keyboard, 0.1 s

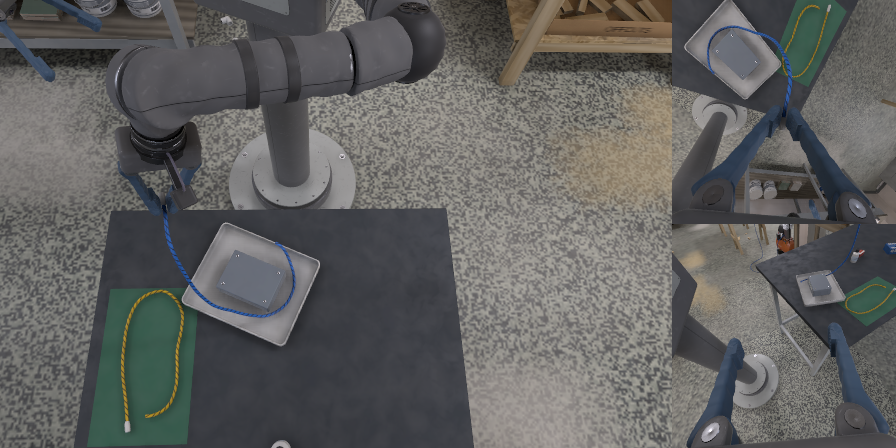R -467 739 634, 74 56 -38, -42 -6 -91, 124. L -240 687 300, -23 96 -14, -92 -26 -28, 8. Camera 1035, 3 93 36, 100 -4 0

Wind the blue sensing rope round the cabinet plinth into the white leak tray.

L> f8 w4 k1 e4 x2
